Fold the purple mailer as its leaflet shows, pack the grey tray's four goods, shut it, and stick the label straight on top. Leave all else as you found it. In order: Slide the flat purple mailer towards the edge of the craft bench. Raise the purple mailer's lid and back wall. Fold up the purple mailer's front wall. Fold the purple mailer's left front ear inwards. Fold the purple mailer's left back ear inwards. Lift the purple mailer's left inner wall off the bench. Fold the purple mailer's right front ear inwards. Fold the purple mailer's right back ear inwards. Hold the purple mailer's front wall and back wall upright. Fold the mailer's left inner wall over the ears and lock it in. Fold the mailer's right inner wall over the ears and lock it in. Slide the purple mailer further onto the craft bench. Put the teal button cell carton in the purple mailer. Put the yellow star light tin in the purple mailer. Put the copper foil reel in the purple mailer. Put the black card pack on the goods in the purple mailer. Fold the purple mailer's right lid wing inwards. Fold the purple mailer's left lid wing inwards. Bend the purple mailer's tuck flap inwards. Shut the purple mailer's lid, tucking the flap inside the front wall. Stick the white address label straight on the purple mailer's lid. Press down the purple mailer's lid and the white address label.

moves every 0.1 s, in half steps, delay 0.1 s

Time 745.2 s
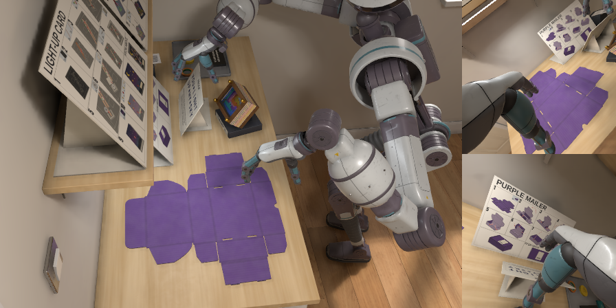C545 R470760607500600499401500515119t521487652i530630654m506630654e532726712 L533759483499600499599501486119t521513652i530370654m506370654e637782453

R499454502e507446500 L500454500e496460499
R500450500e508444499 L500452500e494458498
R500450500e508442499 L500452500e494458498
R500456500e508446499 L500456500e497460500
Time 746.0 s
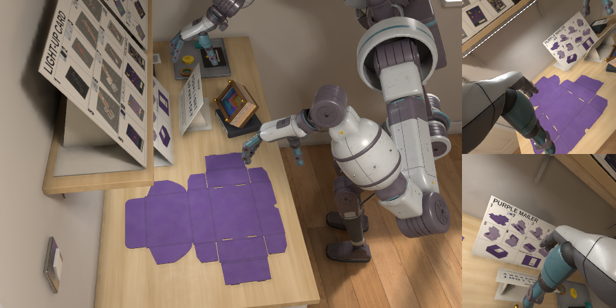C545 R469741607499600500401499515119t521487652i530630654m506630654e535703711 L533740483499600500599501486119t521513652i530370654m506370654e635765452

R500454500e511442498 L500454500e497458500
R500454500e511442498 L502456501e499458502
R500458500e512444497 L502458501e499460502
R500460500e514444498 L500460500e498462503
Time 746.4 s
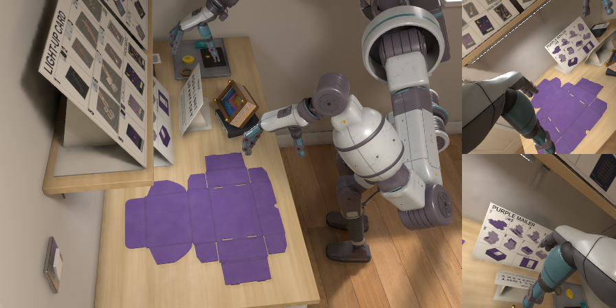C545 R469732607499600500401499515119t521487652i530630654m506630654e538692711 L533731483499600500599501486119t521513652i530370654m506370654e634757453

R500460500e515442496 L498460499e498462503
R500472500e515448496 L500468500e502464504
R500484500498500499500e515460496 L500478500498500499500e505472506
R500496500500500497500e510478497
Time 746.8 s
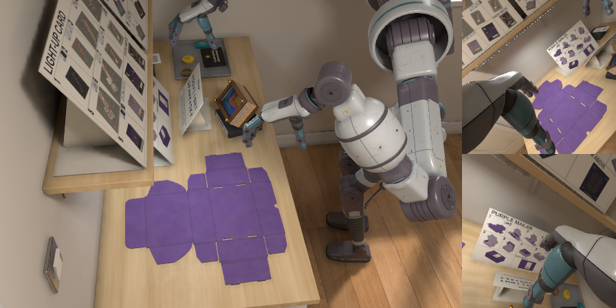C545 R469725607499600500401499515119t521487652i530630654m506630654e541680710 L533723483499600500599501486119t521513652i530370654m506370654e634749453

R500504500 L498500499
hold
L498496499500500500500
hold
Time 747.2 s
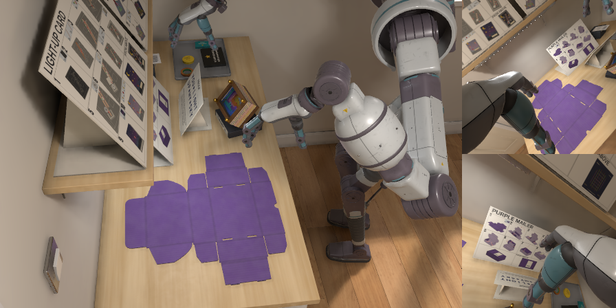C545 R469726607500600500401500515119t521487652i530630654m506630654e542678710 L533724482500600499599500486119t521513652i530370654m506370654e635748454

R502496501
L502498501
B499503501
B497506502
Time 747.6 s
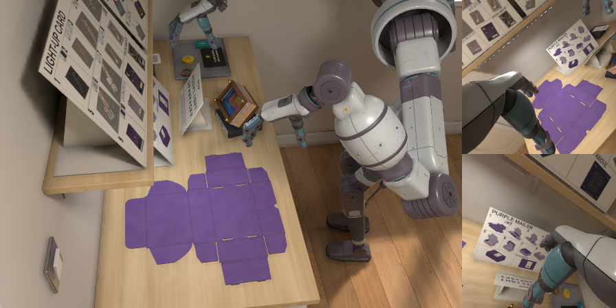C545 R469726607500600500401500515119t521487652i530630654m506630654e542678710 L533723483500600499599500486119t521513652i530370654m506370654e635747454

B494510504
B492513505
B491517507
B489520508
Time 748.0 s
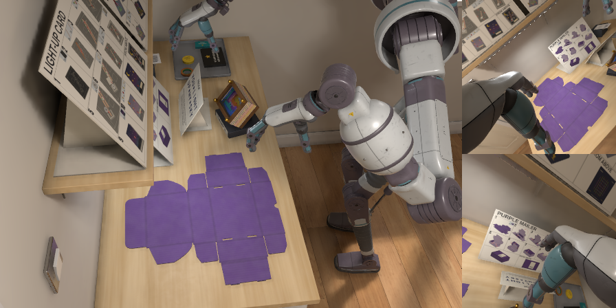C545 R471726600500600500401500514119t521487652i530630654m506630654e542678705 L536723477500600499599500487119t521513652i530370654m506370654e638747450

B488523509
B486526510
B484529511
B483531512
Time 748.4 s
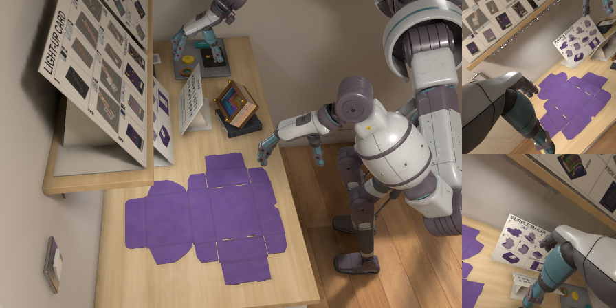C545 R475726585500600500401500512119t521487652i530630654m506630654e543678692 L544723463500600499599500489119t521513652i530370654m506370654e645747440

B482533513
B481535514
B479537514
B479539514
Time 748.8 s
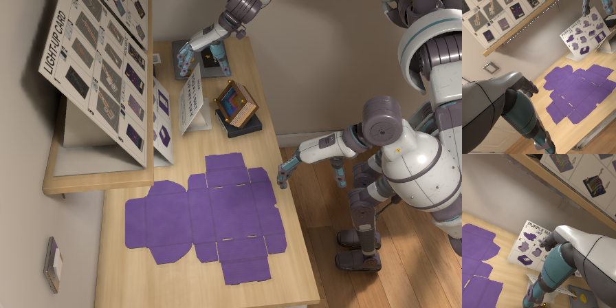C545 R482725563500600500400500508119t521487652i530630654m506630654e546678674 L555723444500600499600500493119t521513652i530370654m506370654e657747425

B478540515
B478541516
B477541516
B477541516
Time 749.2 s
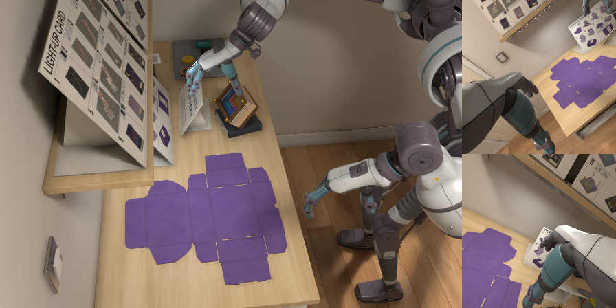C545 R491725538500600500400500503119t521487652i530630654m506630654e550678651 L569723422500600499600500498119t521513652i530370654m506370654e672747408

B477541516
B477541516
B478540515
B479539515
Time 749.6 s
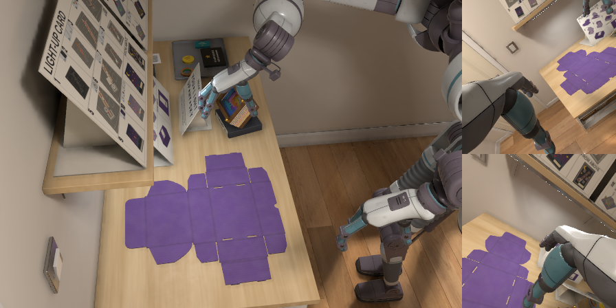C545 R501725512500600500400500499119t521487652i530630654m506630654e555678628 L585723400500600499600500502119t521513652i530370654m506370654e688747391

B479538515
B480536514
B481534513
B482532513
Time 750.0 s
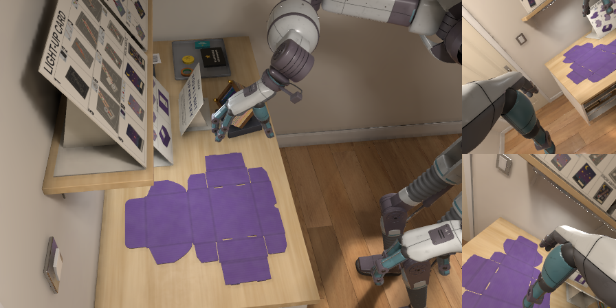C545 R512725490500600500400500495119t521487652i530630654m506630654e561678607 L600723381500600499600500506119t521513652i530370654m506370654e703747376

B483530512
B485527511
B487525509
B489522508
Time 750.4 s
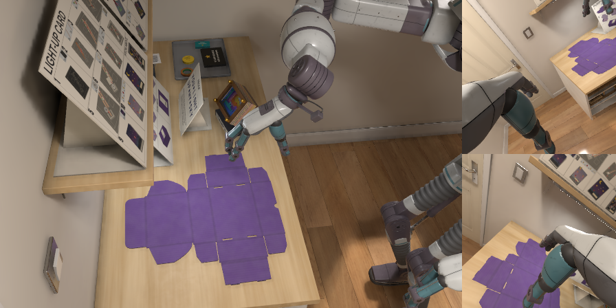C545 R521725472500600500400500491119t521487652i530630654m506630654e566678591 L612723366500600499600500510119t521513652i530370654m506370654e716747364

B490519507
B492515506
B494511505
B496508503
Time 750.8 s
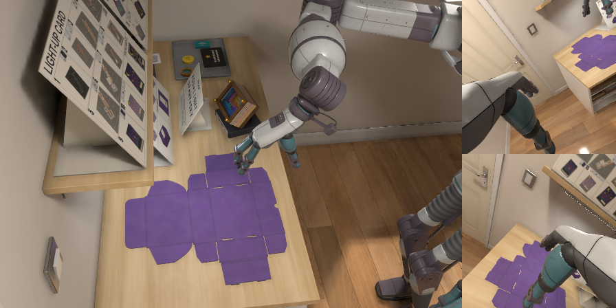C545 R526725461500600500401500490119t521487652i530630654m506630654e569678580 L620723357500600500599500511119t521513652i530370654m506370654e725747357

B497505502
hold
hold
hold
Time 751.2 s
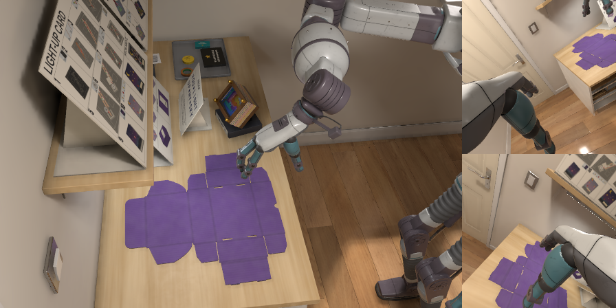C545 R527725459500600500401500489119t521487652i530630654m506630654e571678577 L622723356500600499599500512119t521513652i530370654m506370654e727747355

hold
R502504497498500499500
R507508490494500495500
R513514485489502492500e499510504
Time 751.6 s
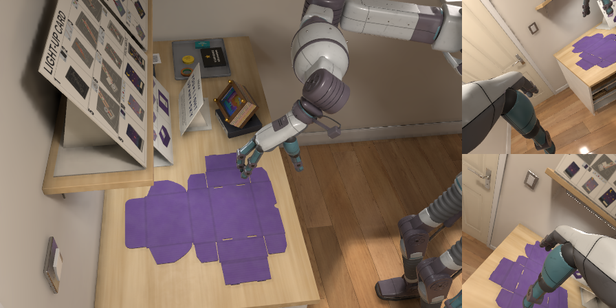C545 R528726459501600499401501489119t521487652i530630654m506630654e570678577 L621723356500600499599500512119t521513652i530370654m506370654e727747355

R519516481483504485500e500512507
R523520475479504482500e500518510
R530522470472506477500e501526513
R536526464468508472500e501532516
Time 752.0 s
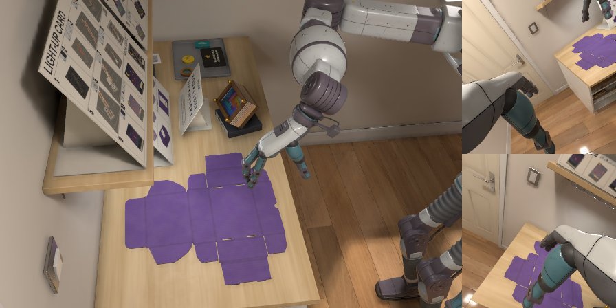C545 R532729454511598486401510491119t521487652i530630654m506630654e570681578 L621723356500600499599500512119t521513652i530370654m506370654e727747355

R542524459465510467500e501536516
R547518453458512462500e501542518
R551512451455516457500e503546522
R553504452452520450500e505550524
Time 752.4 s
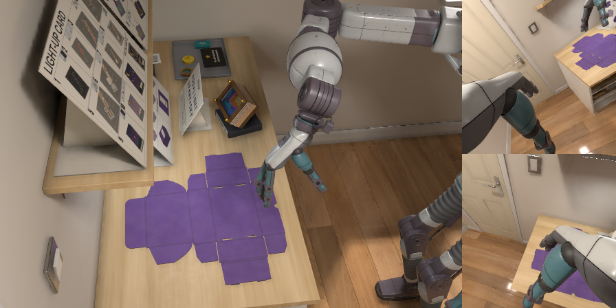C545 R542733444531586460405531493119t521486652i530630654m506630654e570688581 L621723356500600499599500512119t521513652i530370654m506370654e727747355

R550494452450524443500e507554525
R546484454447526437500e507558528
R539472457446530431500e510562530
R529462464445534426500e515564531
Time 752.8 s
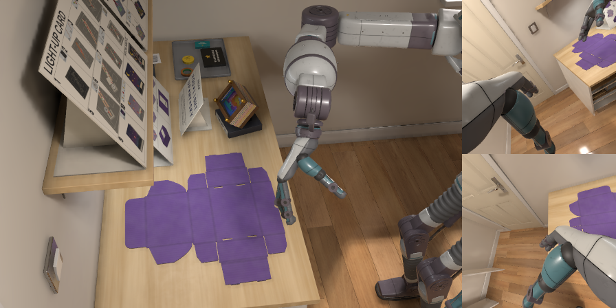C545 R553730432549549428423563491119t521486652i530630654m506630654e572698585 L621723356500600499599500512119t521513652i530370654m506370654e727747355

R516452472446538418500e516566532
R499448484445540413500e520568534
R480444497447540407500e522572534
R461440509445542403500e525570533
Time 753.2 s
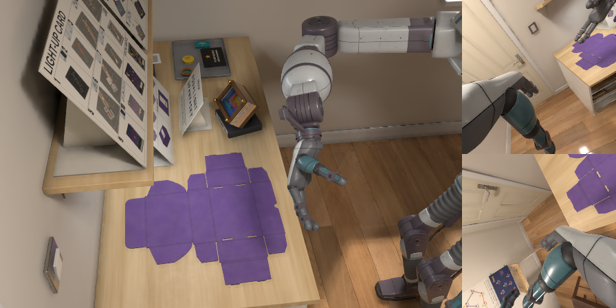C545 R554718426538491408465591476119t521486652i530630654m506630654e574710591 L622723356500600499599500512119t521513652i530370654m506370654e727748355

R444444523445542398500e528572533
R427448539446542394500e531572532
R413450555443540392500e532568531
R405460569441538390500
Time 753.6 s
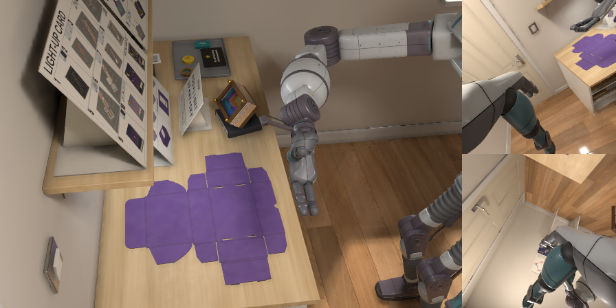C545 R540704432486446417519581444119t521486652i530630654m506630654e580723598 L621723356500600499599500512119t521513652i530370654m506370654e727747355

R399470580440536389500
R398476592437534390500
R404492601436534391500
R412508607435532393500
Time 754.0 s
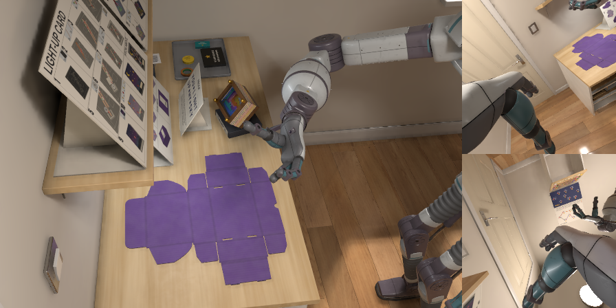C545 R517698451426453452543522412119t521486652i530630654m506630654e586734604 L621723356500600499599500512119t521513652i530370654m506370654e727748355

R423524609432530396500
R437540607433528399500
R452556603436528401500
R468566598441528405500e535542516
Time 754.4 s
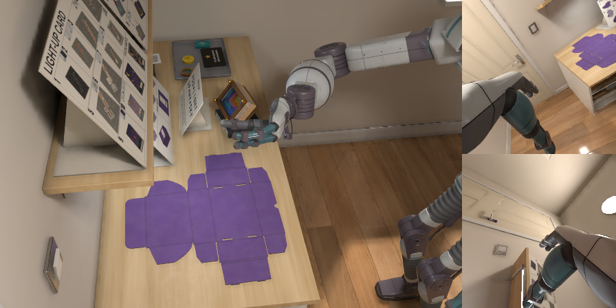C545 R501707475402504481515455412119t521486652i530630654m506630654e593744608 L621723356500600499599500512119t521513652i530370654m506370654e727748355

R483578591443528409500e534538518
R496582586448528412500
R507590582454530417500
R514592579462530423500
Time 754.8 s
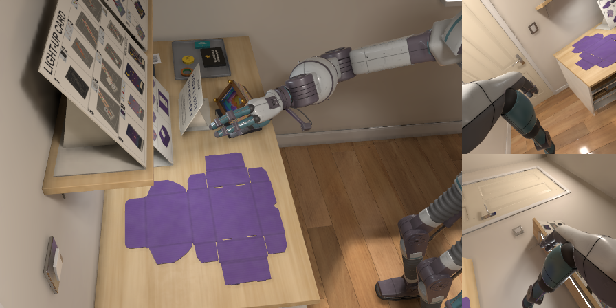C545 R499725493419557486462431438119t521486652i530630654m506630654e600752613 L621723356500600499599500512119t521513652i530370654m506370654e727748355

R518600580470530429500
R519602586480530433500
R522604593489528440500e535520523
R522602595497526446500e533520522
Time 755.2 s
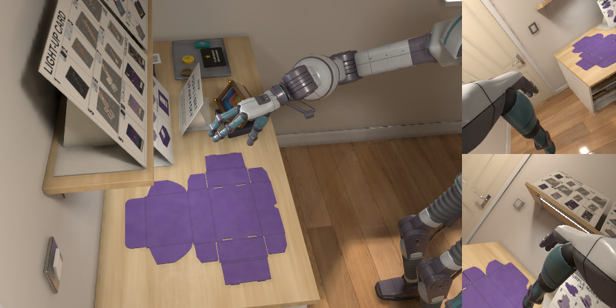C545 R504747510452586484422450463119t521486652i530630654m506630654e607758617 L621723356500600499599500512119t521513652i530370654m506370654e727748355

R521604597504524451500e532516521
R521600597509522454500e528512523
R522592595512518459500e526508522
R524582589513514462500e523506519
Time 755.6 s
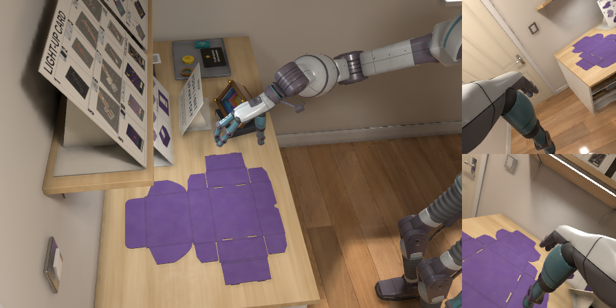C545 R510768530481598491405480477119t521486652i530630654m506630654e615761622 L621723356500600499599500512119t521513652i530370654m506370654e727747355

R523568581514512468500e520504517
R521556570512508474500e517502515
R520548554510506480500e513502512
R515532541506504485500e509500509
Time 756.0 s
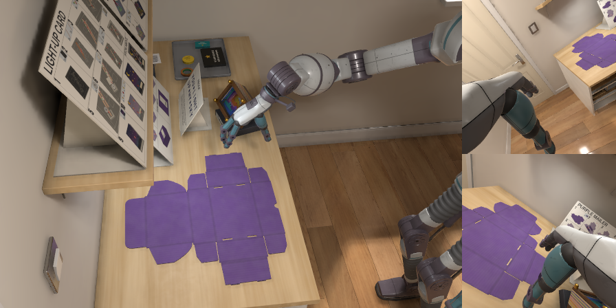C545 R516782546502600499401502483119t521486652i530630654m506630654e620763626 L621723356500600499599500512119t521513652i530370654m506370654e727747355

R511522525505504489500
R505510514
hold
hold
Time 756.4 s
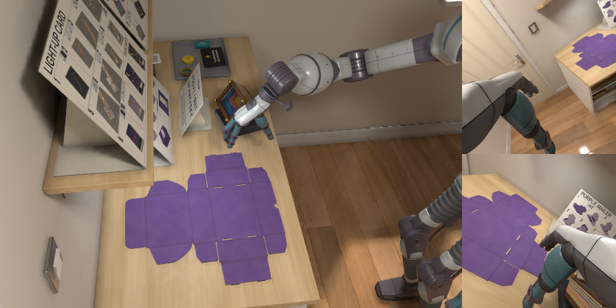C545 R519786551508600501401508485119t521486652i530630654m506630654e621763628 L621723356500600499599500512119t521513652i530370654m506370654e727747355

hold
R493502500t500503501i500497501m500496500 L479512515t500497501i500503501m500503500
R487504498t500506501i500493501m500493500 L456526533t500494501i500507501m500507500
R482506497t500510501i500490501m500490500 L433540548501500498500t500490501i500510501m500510500
R478506496t500511501i500490500m500489500 L422548557t500489501i500510500m500511500
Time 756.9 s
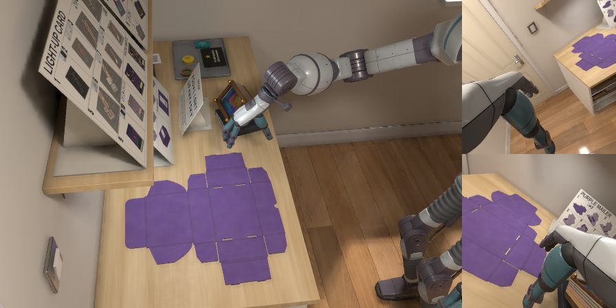C545 R518786551508600501401508485117t522489653i530626655m506627654e621763627 L618725359500600499599500512117t522511653i530374655m506373654e726746354

R474506496t500511500i500491500m500489500 L415552562501500498500t500489500i500509500m500511500
R472506494t500511500i500490500m500489500 L414554564t500489500i500510500m500511500
R468508494500500500500t500510500i500490500m500490500 L414552564500498500500t500490500i500510500m500510500
R465510494t500508500i500495500m500497500 L414552564t500492500i500505500m500503500
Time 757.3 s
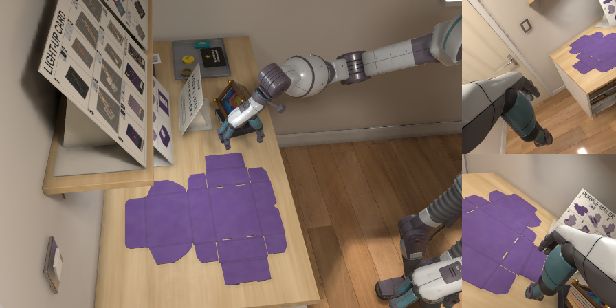C545 R512787550509600502402509485089t522503653i530613655m506613654e618763624 L601735371503600500599497512090t522497653i530387655m506387654e720738348

R466508495t500499500i500501500m500499500 L424544556t500501500i500499500m500501500
R472506497t500501500i500499500m500498500 L434538546502500501500t500499500i500501500m500502500
R477506498t500507500i500494500m500496500 L443534540t500493500i500506500m500504500
R480506497t501521499i500485500m500492500 L452528535t501479498i500514499m500508499
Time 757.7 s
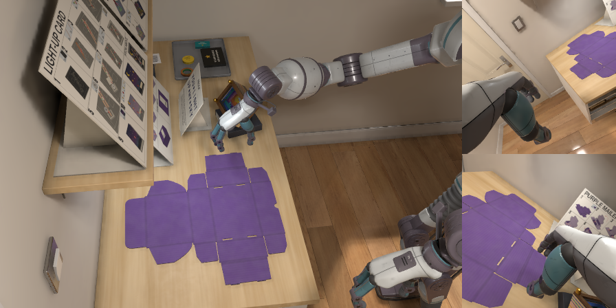C545 R506789549509600502402509485081t522508654i530609655m506609654e614763620 L585745382504600499599496513081t522492654i530391655m506391654e710721341

R482504497t499500500i500500499m500499500 L462524529t500500499i500500499m500501500e458498499
R485504497t499494500i500504500 L461522526t499506500i500496500e453558513
R485502497 L461522526502500501500e447582521
R482504497 L456526530
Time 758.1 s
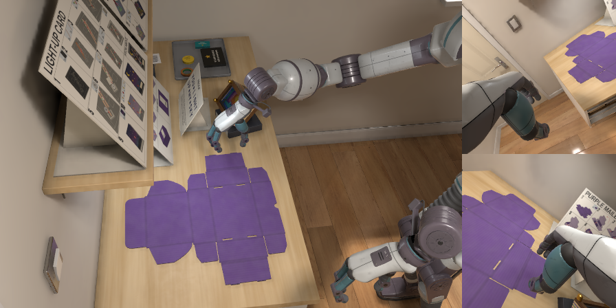C545 R502790548509600502402509485069t521515654i530604654m506605654e612762618 L576750389504600500599496513069t522485653i530396654m506395654e701718340

R474506496m500501500 L440536545500498500500t500502500
R468512494 L423546558
R462512495 L413550565
R462510495 L410550563498500499500
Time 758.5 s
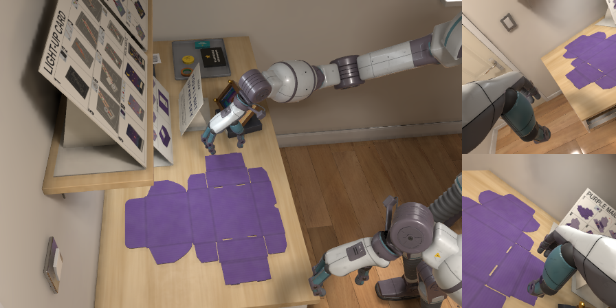C545 R497791547509600502402509485075t521510654i530606655m506606654e609762614 L565757397504600501599496514076t521490653i530394655m506394654e685736347

R466510495 L413552565
R469514495 L414552564500500500500
R474516496 L415552562500500500500
R478520496 L414550561
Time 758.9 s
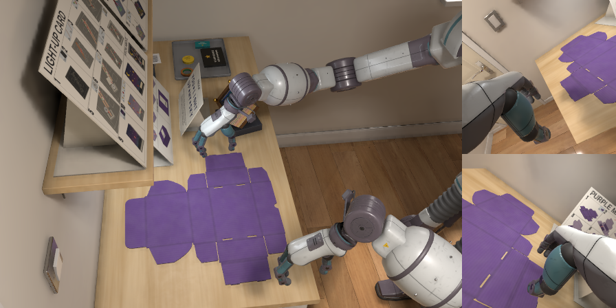C545 R490794546509600502402509485076t521510654i530606655m506606654e605761610 L547768411506600501599494514076t521490653i530394655m506394654e664750360

R484524498 L412552562500498500500
R487524498 L414552564
R493524500 L414552564
R496522499 L414552561499500502500
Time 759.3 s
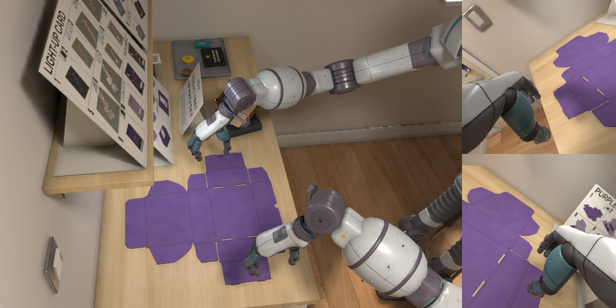C545 R486799546509600501402509485076t521510654i530606655m506606654e604761607 L529778424508600501599492515076t521490653i530394655m506394654e647758374

R497524500 L415552559500500500500e430512568
R497524500 L416554558e434508566
R497524500 L421556554
R498520499 L433562545499498502500
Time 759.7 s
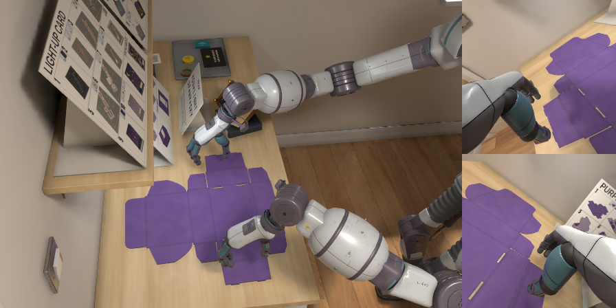C545 R485803546509600502402509485076t521510654i530606655m506606654e605763606 L512789436509600502599491514076t521490653i530394655m506394654e632761389

R498516499 L456568527
R498514499 L476570510
R498510499 L491564499500500503500
R500508497 L496548495
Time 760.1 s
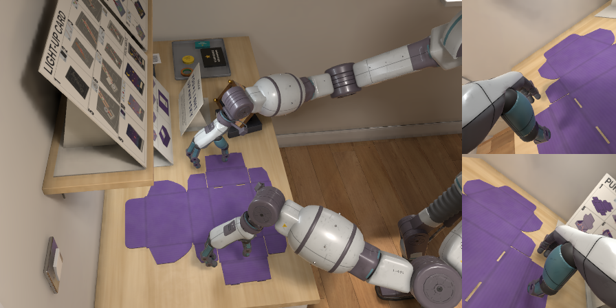C545 R485807546509600502402509485076t521510654i530606655m506606654e605764605 L501802444510600501598490515076t521490653i530394655m506394654e626763399

L501528496
hold
hold
hold
